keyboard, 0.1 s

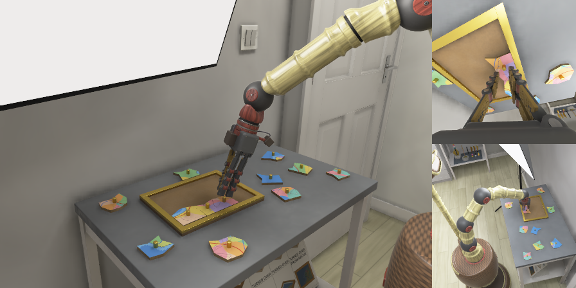R 30 464 877, -32 94 -11, 32 0 -95, 24. Base. Camera 529, 0 35 94, 100 -1 0

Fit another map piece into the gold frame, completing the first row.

> d10 r2 w3 e4
